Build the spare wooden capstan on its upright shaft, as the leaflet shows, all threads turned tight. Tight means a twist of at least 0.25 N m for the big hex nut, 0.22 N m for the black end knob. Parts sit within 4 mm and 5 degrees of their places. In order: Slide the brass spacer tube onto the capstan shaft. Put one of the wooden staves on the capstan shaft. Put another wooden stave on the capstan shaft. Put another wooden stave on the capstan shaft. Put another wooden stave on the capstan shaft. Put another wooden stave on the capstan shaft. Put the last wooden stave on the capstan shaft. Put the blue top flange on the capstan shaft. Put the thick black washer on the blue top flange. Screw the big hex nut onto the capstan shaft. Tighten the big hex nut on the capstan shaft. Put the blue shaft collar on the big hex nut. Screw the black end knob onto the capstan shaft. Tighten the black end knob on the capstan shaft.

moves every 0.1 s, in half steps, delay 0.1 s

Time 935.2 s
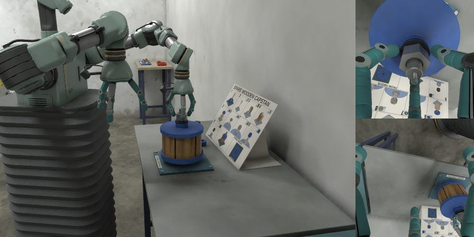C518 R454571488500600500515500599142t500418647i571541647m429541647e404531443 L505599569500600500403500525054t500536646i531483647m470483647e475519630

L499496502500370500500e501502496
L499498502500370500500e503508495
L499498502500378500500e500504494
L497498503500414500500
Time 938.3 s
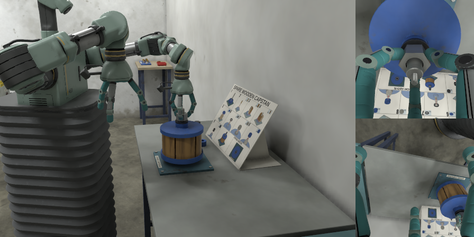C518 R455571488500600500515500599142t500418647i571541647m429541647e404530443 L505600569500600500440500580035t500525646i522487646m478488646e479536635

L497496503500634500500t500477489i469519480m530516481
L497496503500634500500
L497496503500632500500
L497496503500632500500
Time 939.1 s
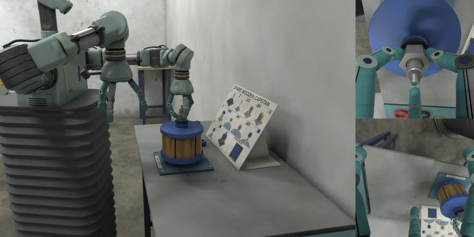C518 R455571488500600500515500599142t500418647i571541647m429541647e404531443 L505600569500600500584500555034t500525646i522487646m478488646e481552634

L497496503500634500500
L497496503499634498500t500479490i473517483m529514483e497548482
L497496503499634498500t500478490i471518482m530515482
L497496503500634500500t500479490i473517483m529514483e496530487
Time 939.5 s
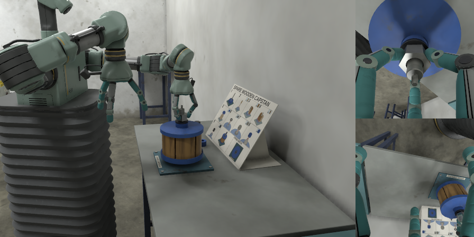C518 R454571488500600500515500599142t500418647i571541647m429541647e404531443 L505600569500600500597500476034t500525646i522487646m478488646e480560632

L497496503500632500500t500484493i478514488m523510488e499514488
L497496503500632500500e500500494
L497496503500634500500e499498498
L499496502500610500500
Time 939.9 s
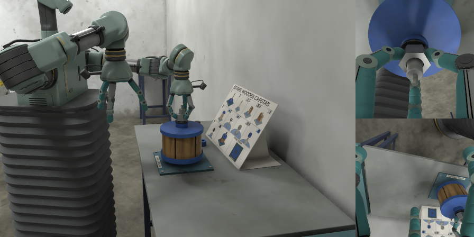C518 R455571488500600500515500599142t500418647i571541647m429541647e404531443 L505600569500600500550500413035t500526646i522487646m478488646e480561632

L499496502500566500500e499502496
hold
hold
hold
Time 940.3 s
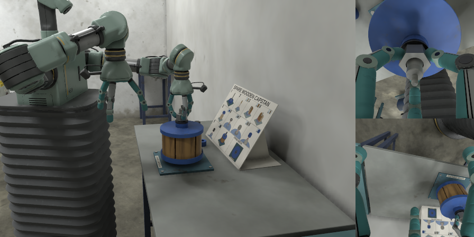C518 R454571488500600500515500599142t500418647i571541647m429541647e404531443 L505600569500600500523500403035t500526646i522487646m478488646e480561632

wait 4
L499494502
hold
hold
Lt500492497i488507495m512506495
Lt500501500i499500500m501500500
L499494502498490501500t500502500i501499500m499499500
L499496502498476501500t500503500i502499500m498499500
L499498502500440500500t500503500i503499500m497499500
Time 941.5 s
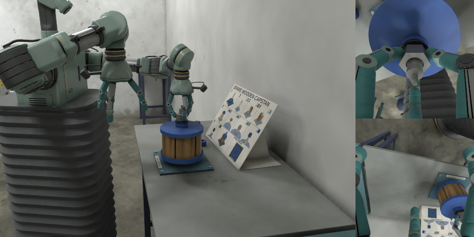C518 R454571488500600500515500599142t500418647i571541647m429541647e404531443 L505600569500600500526500403039t500528646i524486647m476486647e480561632

L499498502500406500500t500506500i507496499m494497499
L499496502500380500500i506497500m493496500
L499496502500372500500
L497498503500370500500m498499500
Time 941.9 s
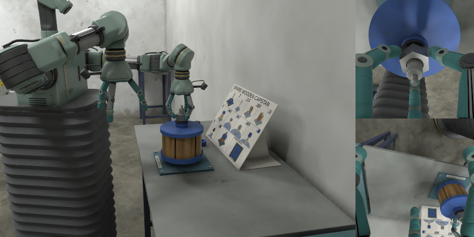C518 R454571488500600500515500599142t500418647i571541647m429541647e404531443 L505600569500600500574500433051t500534646i529483646m470483646e481554634

L497498503500370500500t500501501
L497498503500370500500
L499496502500370500500
L499496502500370500500
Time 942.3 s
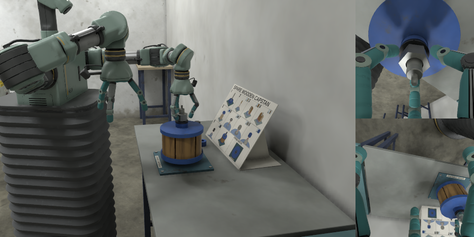C518 R454571488500600500515500599142t500418647i571541647m429541647e404531443 L505600569500600500600500506054t500535647i530483647m469483646e481545635

L499496502500370500500
L497498503500370500500e496466495
L496498501500370500500
L496498501500370500500
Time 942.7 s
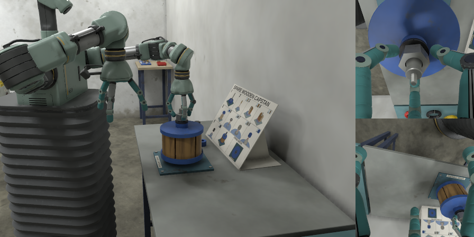C518 R454571488500600500515500599142t500418647i571541647m429541647e404531443 L505600569500600500566500575054t500535647i530483647m469483646e480538635

L499496502500370500500
L499496502500370500500
L499496502500370500500
L499498502500370500500
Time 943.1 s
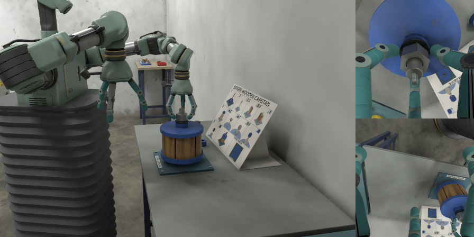C518 R454571488500600500515500599142t500418647i571541647m429541647e404531443 L505600569500600500492500600054t500535647i530483647m469483646e478530634

L497498503500370500500
L497498503500370500500
L497496503500370500500
L499496502500370500500
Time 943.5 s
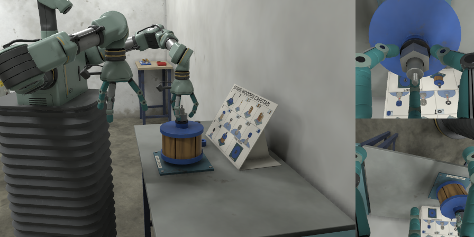C518 R454571488500600500515500599142t500418647i571541647m429541647e404531443 L505600569500600500423500564054t500535647i530483647m469483646e476522631

L499496502500370500500e491478484
L499498502499370498500e496492493
L497498503499370498500e501504498
L497498503500370500500e501504498
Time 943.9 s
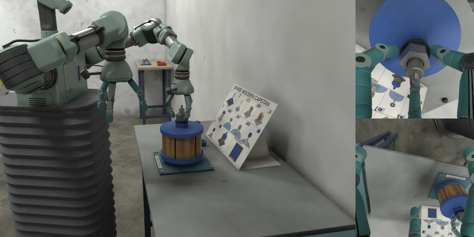C518 R454571488500600500515500599142t500418647i571541647m429541647e405531443 L505600569500600500401500490054t500535647i530483647m469483646e475519629

L499496502500376500500e500500492
L499498502500412500500
hold
L497498503
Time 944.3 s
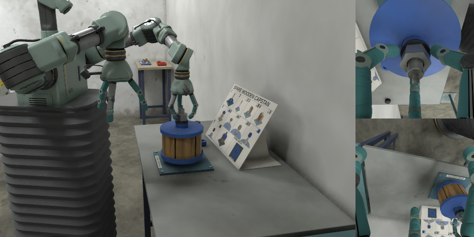C518 R455571488500600500515500599142t500418647i571541647m429541647e405531443 L506600569500600500428500431054t500535647i530483647m469483646e474518629

hold
hold
hold
hold
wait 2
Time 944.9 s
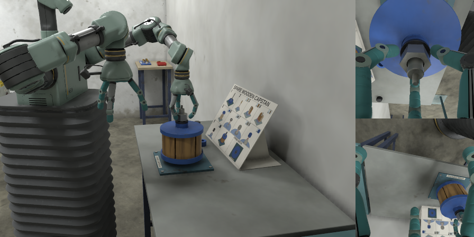C518 R454571488500600500515500599142t500418647i571541647m429541647e405531443 L505600569500600500429500429054t500535647i530483647m469483646e474518629

L497500503
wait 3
Lt500495500i496502500m503502500
Lt500494500i495502500m504502500
Lt500494500i495503500m504502500
